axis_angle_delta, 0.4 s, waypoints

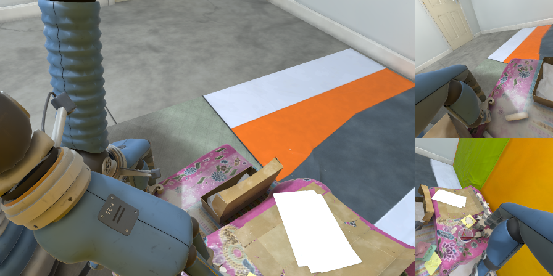R 687 -81 251, 0 0 -100, 100 0 0, 154, tips 26 -17 196, 37 167 198, 7 168 200, -22 168 194. L 544 229 27, 18 7 -98, 26 -97 -2, 14, tips 27 -46 198, 29 -103 200, 10 -70 119, -18 -64 107. Camera 788 -278 741, -13 72 -69, 97 23 5

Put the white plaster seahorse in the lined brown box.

right position: 0.0 0.0 0.0; rotation: -0.77 -0.64 -0.07 0.1
left position: -0.2 0.0 0.0; rotation: 0.02 0.02 -1.00 3.5; gripper: 0.0; thumb: 0.1 -1.0 -0.2; index: 0.2 0.9 -0.2; middle: 0.0 0.0 -0.8; ring: 0.0 0.0 -0.8
